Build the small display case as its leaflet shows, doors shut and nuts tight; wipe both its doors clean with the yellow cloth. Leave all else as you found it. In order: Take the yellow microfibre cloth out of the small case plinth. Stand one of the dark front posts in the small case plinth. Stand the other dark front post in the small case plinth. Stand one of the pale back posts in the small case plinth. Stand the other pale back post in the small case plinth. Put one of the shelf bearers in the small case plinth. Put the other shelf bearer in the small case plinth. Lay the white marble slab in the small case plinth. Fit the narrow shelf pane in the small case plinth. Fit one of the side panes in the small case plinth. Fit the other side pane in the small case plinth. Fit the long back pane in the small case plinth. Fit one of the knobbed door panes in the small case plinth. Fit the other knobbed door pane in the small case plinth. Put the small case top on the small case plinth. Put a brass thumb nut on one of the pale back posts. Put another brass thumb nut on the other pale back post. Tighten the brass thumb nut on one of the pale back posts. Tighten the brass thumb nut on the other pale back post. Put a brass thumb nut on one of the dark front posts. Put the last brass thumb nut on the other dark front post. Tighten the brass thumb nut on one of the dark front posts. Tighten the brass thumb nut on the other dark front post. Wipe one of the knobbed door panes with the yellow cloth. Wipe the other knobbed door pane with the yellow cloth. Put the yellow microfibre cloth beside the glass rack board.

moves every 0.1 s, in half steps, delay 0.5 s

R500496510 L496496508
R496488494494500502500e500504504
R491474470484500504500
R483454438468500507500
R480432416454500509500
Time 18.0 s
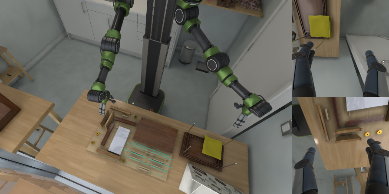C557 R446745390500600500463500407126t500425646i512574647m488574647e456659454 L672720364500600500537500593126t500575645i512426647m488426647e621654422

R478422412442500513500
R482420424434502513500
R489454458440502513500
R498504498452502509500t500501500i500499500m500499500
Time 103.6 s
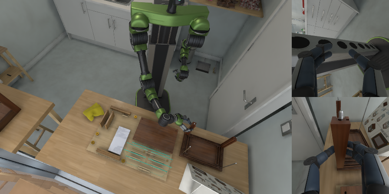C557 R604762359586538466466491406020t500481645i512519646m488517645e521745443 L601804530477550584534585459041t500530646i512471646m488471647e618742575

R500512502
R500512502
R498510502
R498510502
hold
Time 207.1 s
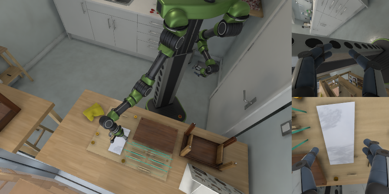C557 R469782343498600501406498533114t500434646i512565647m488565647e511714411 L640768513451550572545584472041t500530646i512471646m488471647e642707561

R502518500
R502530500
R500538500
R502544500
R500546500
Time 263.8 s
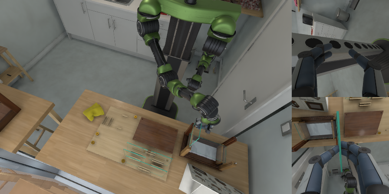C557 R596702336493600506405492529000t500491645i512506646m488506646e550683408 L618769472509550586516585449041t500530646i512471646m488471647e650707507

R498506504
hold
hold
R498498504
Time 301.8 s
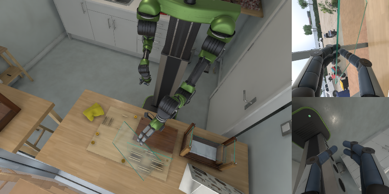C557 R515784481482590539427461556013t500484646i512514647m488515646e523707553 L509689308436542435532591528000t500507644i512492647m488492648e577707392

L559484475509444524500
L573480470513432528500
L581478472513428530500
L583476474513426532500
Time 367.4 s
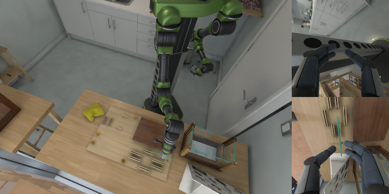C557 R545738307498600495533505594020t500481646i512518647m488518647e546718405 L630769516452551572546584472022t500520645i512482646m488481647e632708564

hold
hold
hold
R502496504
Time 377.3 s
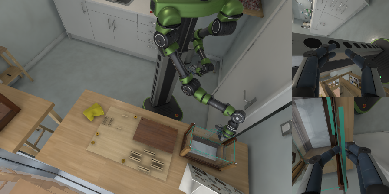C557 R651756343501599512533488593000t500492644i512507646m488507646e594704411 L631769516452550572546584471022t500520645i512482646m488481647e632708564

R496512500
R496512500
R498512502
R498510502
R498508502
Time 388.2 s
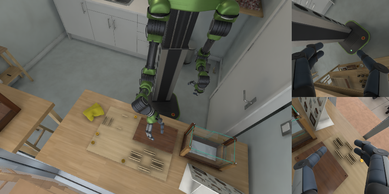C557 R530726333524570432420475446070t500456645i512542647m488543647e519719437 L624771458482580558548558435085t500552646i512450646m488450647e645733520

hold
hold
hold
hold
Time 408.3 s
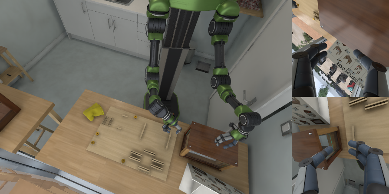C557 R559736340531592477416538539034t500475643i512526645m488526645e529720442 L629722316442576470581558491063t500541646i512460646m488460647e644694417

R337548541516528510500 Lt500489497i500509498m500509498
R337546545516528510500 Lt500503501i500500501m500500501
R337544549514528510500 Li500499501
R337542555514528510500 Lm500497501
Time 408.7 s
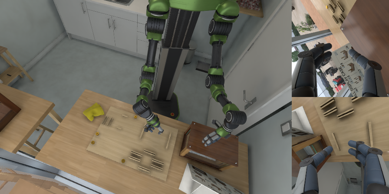C557 R531746344523596483421529554040t500471645i512528646m488528646e521721445 L608722318439568460568571517042t500530646i512470647m488470647e635697419

R337538559514530510500
R339536561514530510500
R341534565512530510500
R343532569510530510500
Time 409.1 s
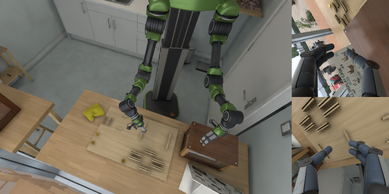C557 R504754350516598488429520567041t500470645i512529646m488529646e513722448 L606722318439568459566572521030t500523644i512476646m488476646e634698420

R348528571510530512500
R356524571510530512500
R377520563508526512500
R403514554506520510500
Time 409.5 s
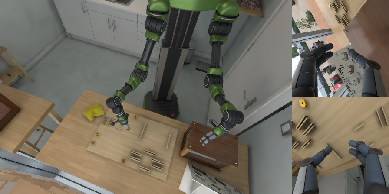C557 R478761358510599494440511579041t500470645i512529646m488529646e505722450 L606722318439568459566572521036t500527645i512474647m488474647e634698420

R441508535
R472502519502506504500
hold
hold
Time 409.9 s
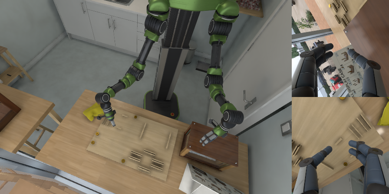C557 R453766369504600498454504589041t500470645i512529646m488529646e497720453 L606722318439568459566572520036t500527645i512474647m488474647e634698420

hold
hold
hold
hold
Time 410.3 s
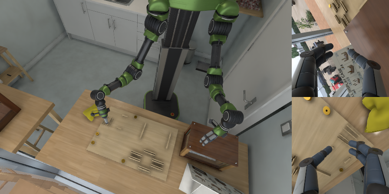C557 R442768374500600500460501592041t500470645i512529646m488529646e493720455 L606722318439568459566572520036t500527645i512474647m488474647e634698420

R506498502 L504498502
L506498502
hold
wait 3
B503497500
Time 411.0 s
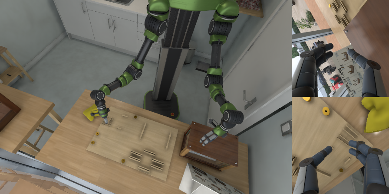C557 R442768374500600500460500592041t500470645i512529646m488529646e493720455 L606722318439568459566572520036t500527645i512474647m488474647e634698420

B512489500
B524479500
B534470499
B538466499
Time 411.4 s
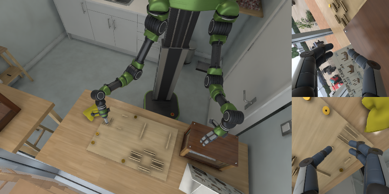C557 R443768374500600500460500592041t500470645i512529646m488529646e493720455 L606722318439568459566572521036t500527645i512474647m488474647e634698420

R492506496 B536468499
B529475500
B517486500
hold
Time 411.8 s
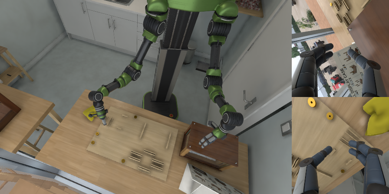C557 R438766369499600499460500592041t500470645i512529646m488529646e489720450 L602721313438567459566573520036t500527645i512474647m488474647e630698415

hold
hold
hold
hold
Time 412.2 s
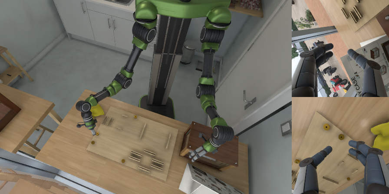C557 R423769352501600500460500592041t500470645i512529646m488529646e476720435 L586723295439568460567572521036t500527645i512474647m488474647e617698400

hold
hold
hold
hold
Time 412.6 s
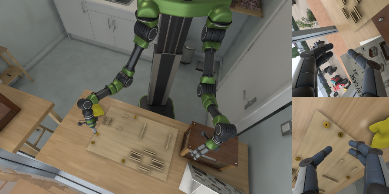C557 R425766355499600499460501592041t500470645i512529646m488529646e475720435 L589721299438567459566573520036t500527645i512474647m488474647e616698399

hold
hold
hold
L478512506504490506500
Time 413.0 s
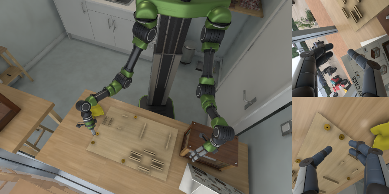C557 R423768353500600500460500592041t500470645i512529646m488529646e475720434 L587722296439568459566572521036t500527645i512474647m488474647e616698399

L456526515510476510500
L423544530518460518500
L401558540524448522500
L387568552528438523500
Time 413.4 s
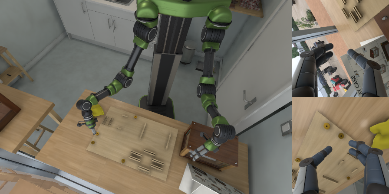C557 R424767354500600500460500592041t500470645i512529646m488529646e475720434 L588722297439568459566572520036t500527645i512474647m488474647e616698399

L381576562532434523500
R502498502 L380578572534432521500
L382578580536430519500
L386576590538430515500
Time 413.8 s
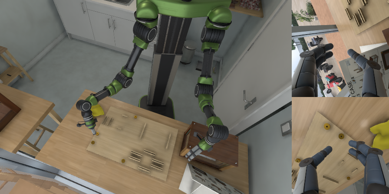C557 R424768353500600500460500592041t500470645i512529646m488529646e475720434 L580726299441566455558575533036t500527645i512474647m488474647e613700401

L390572598538430513500
L392568606540430511500
L394566614540430509500
L395562624542432507500
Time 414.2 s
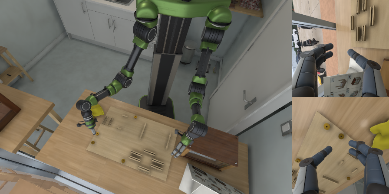C557 R424768353500600500460500592041t500470645i512529646m488529646e475720434 L560739308451568446530572562036t500527645i512474647m488474647e605707408

L397560632542432507500
L401556640542432505500
L403552646542434503500
L407548652544438503500
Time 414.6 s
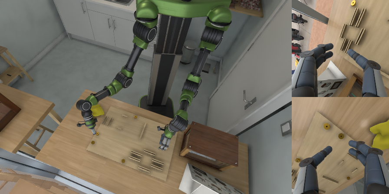C557 R424768354500600500460500592041t500470645i512529646m488529646e475720434 L542751323467577445497558582036t500527645i512474647m488474647e596712416

L411546656544440501500
L415544658544446501500
L419540658544450499500
L423540656542458499500
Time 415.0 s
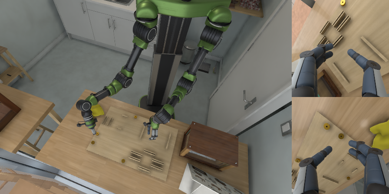C557 R424768354500600500460500592041t500470645i512529646m488529646e475720434 L525761343485588454463538585036t500527645i512474647m488474647e589715425

L429540651540464499500
L441544633534472499500
L454548609528480501500
L471552569
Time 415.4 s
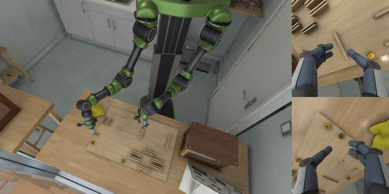C557 R424768354500600500460500592041t500470645i512529646m488529646e475720434 L510769368496596473436518574036t500527645i512474647m488474647e583717432

L487554538
L498540514
hold
hold
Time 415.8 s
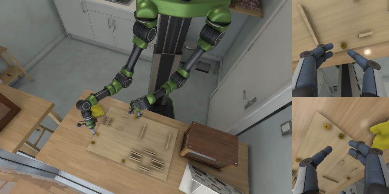C557 R424768354500600500460500592041t500470645i512529646m488529646e475720434 L498776392501600494422504563036t500527645i512474647m488474647e579718439

L502500502500500500500
hold
hold
hold
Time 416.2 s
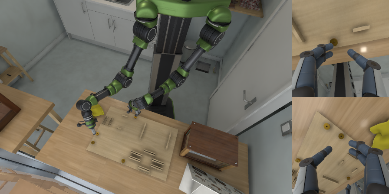C557 R424768353500600500460500592041t500470645i512529646m488529646e475720434 L495784398500600500420500560036t500527645i512474647m488474647e577718441

L506486490504498500500
L512474480506498500500
L518462478
L522460482
L522458488500500498500
L520462492498500498500
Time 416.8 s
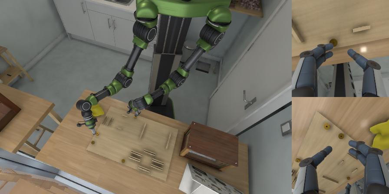C557 R424768354500600500460500592041t500470645i512529646m488529646e475720434 L495784398500600500420500560036t500527645i512474647m488474647e577718441

L510490496496500500500
L500524502496502502500
L496546504
L498548504
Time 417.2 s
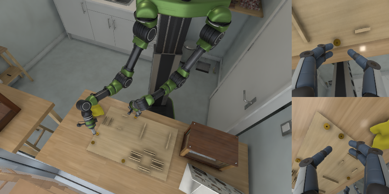C557 R424768353500600500460500592041t500470645i512529646m488529646e475720434 L497780395500600502420499559036t500527645i512474647m488474647e578718439

L500534502
hold
hold
hold
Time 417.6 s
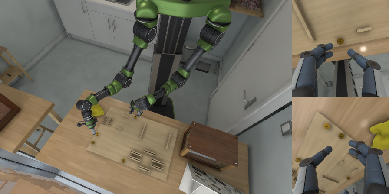C557 R424768354500600500460500592041t500470645i512529646m488529646e475720434 L499777394500600501420500559036t500527645i512474647m488474647e579719439

hold
L502506502
L502514502
L504526502
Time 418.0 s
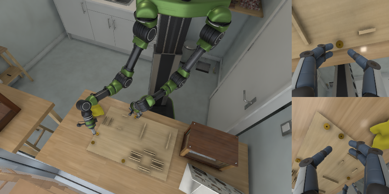C557 R424768353500600500460500592041t500470645i512529646m488529646e475720434 L498784394500600500420500560036t500527645i512474647m488474647e578718439

L504534502498500500500
L504540504
L504540504
L502536502
L502530502
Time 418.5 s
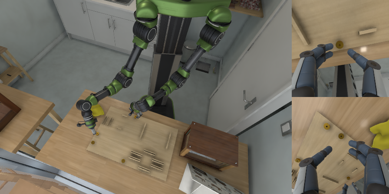C557 R424768354500600500460500592041t500470645i512529646m488529646e475720434 L498785394500600500420500560036t500527645i512474647m488474647e578718439

hold
hold
hold
Lt500496500i500504500m500504500
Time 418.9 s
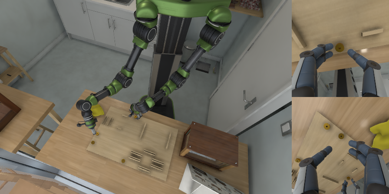C557 R424768354500600500460500592041t500470645i512529646m488529646e475720434 L498791394500600500420500560036t500527645i512474647m488474647e578718438

Lt500490500i500505500m500510500
Lt500495500i500505500m500505500
Lt500495500i500505500m500505500
Lt500497500i500505500m500504500
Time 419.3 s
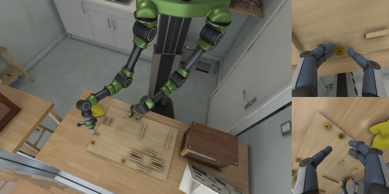C557 R424768353500600500460500592041t500470645i512529646m488529646e475720434 L498795394500600500420500560036t500527645i512474647m488474647e577717438

Lt500497499i500502499m500503499
Lt500490497i500507498m500508498
Lt500485494i500511496m500512496
Li500511496
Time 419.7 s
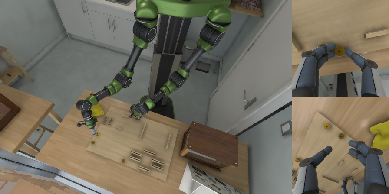C557 R424768354500600500460500592041t500470645i512529646m488529646e475720434 L498795394500600500420500560024t500520645i512478647m488480647e577717438

Li500511496
Lt500489496i500510497
hold
Lm500510496
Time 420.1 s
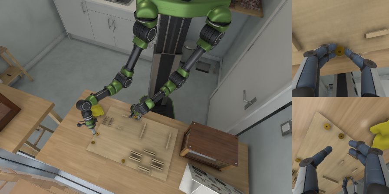C557 R424768354500600500460500592041t500470645i512529646m488529646e475720434 L498795394500600500420500560018t500518645i512482646m488483646e577717438

Lt500490497i500509497m500510497
hold
Lm500509497
Lt500491496i500508497
